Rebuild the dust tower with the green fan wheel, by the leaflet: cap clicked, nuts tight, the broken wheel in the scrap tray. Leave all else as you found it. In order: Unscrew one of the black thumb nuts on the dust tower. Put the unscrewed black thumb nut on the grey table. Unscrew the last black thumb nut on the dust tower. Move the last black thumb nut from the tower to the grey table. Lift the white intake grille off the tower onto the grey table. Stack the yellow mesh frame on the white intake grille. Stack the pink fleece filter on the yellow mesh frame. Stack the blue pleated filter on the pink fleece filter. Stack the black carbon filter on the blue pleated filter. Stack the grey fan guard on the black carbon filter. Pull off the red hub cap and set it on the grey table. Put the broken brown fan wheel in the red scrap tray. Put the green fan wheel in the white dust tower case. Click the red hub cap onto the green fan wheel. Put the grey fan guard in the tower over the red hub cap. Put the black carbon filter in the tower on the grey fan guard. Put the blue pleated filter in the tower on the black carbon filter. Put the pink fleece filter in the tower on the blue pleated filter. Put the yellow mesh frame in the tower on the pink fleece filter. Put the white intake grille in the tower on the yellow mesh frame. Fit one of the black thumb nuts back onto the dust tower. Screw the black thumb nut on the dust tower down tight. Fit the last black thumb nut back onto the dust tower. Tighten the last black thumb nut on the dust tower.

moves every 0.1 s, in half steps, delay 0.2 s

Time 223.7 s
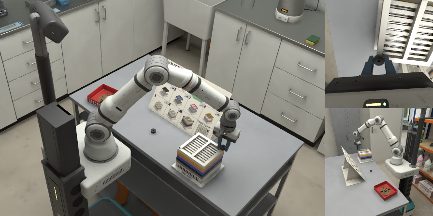C540 R593820560499600499413499550027e513715562

hold
hold
R500500500
hold
hold
hold
R500500500500500500514
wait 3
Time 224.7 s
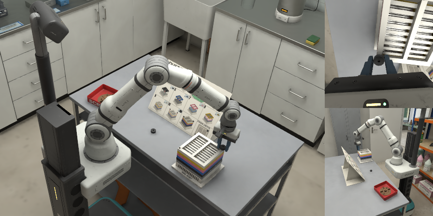C540 R593820560499600499413499550038e513715562

hold
R502490501
R502474501501500498500
R491460508501490498500
R473452519500474500500
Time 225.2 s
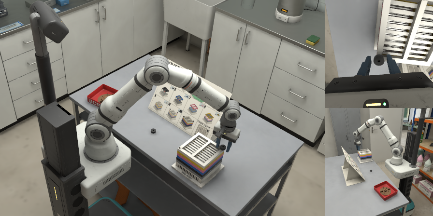C540 R593818560499600500413500550041e512714562

R451462537500452500500
R429482551500430500500
R415500559500420500500
R412510560500418500500
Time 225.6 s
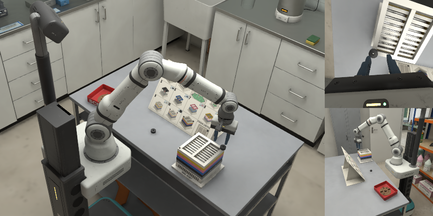C540 R586811565500600500404500527041e502708565

R414518561500416500500
R415522559500416500500
R415526559500416500500
R417526560499416502500
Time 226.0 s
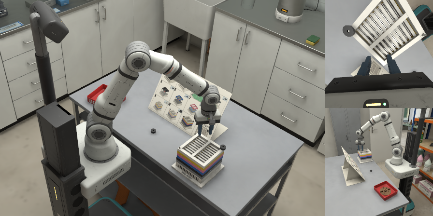C540 R568814578501600500406500466041e489702569

R417528560501418503500
R418530559502418501500
R416532558502416501500
R416534558500416500500
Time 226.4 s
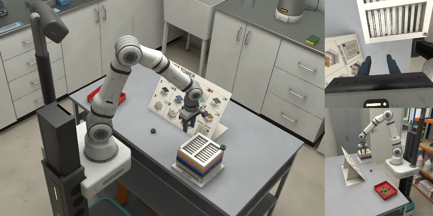C540 R547820592500600500449500414041e481699573

R418538559500418500500
R420540558502418501500
R421542556501418503500
R422548554499416502500
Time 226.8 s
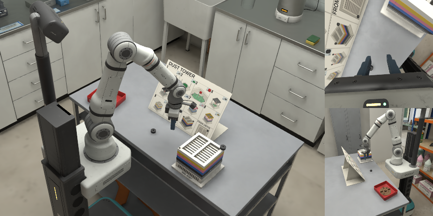C540 R530828604500600500507500400041e476698576

R430554550500416500500
R441560542502418501500
R461554528502428501500
R479542516500444500500
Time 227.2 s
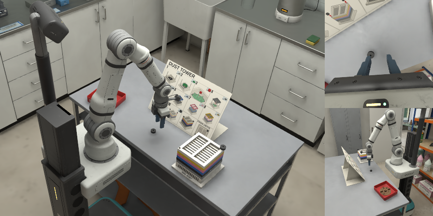C540 R515839615500600500563500423041e478700585

R490524506500466500500
hold
hold
R503502499500500500500
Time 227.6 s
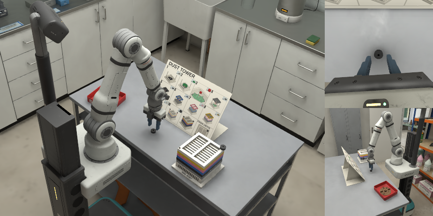C540 R512845617500600500582500443041e481703590

R502514501
R500528500
R500536500
R500534500500500500479
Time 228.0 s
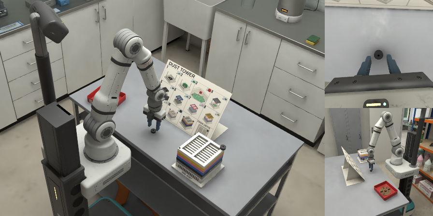C540 R512848617500600500582500443041e484704592

R500522500
hold
hold
hold
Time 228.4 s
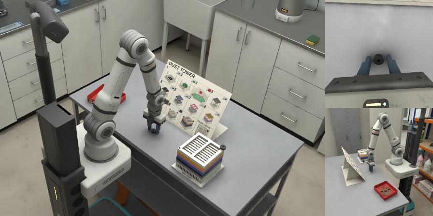C540 R512853617499600499582500443034e488707595

hold
hold
R500496500
R502488497500498500492
R508474482500486500500
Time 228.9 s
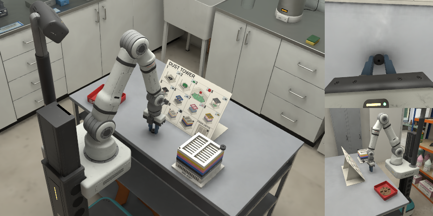C540 R512853617500600500582500443027e488707595

R517460463500470500500
R529448443500450500500
R535442428500434500500
R540442419500428500500
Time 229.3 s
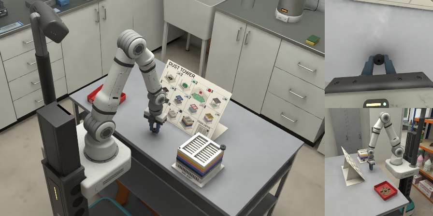C540 R516845610499600500592501462026e483702586

R541442417498426499500
R542442416498426499500
R542442416498426499500
R542444416498426499500
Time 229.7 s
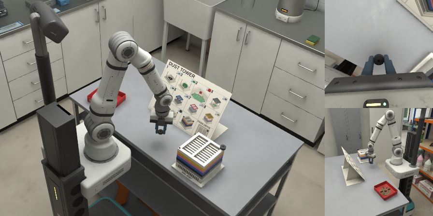C540 R524833593499600501599501514026e475698573

R542444416498426499500
R543444414498426499500
R543446414498424499500
R540452419498424499500
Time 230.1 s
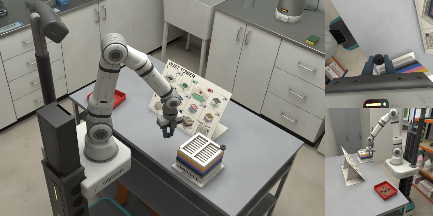C540 R533821575499600501578500562026e468696566

R536460426498428499500
R528474444498442499500
R518490464497458501500
R509498484497476501500
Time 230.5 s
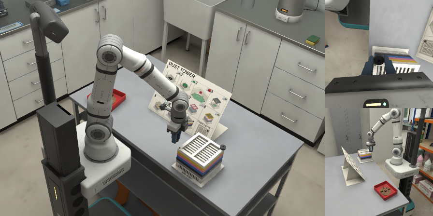C540 R540813560500600501539500592026e468696563

R503500495
hold
hold
hold
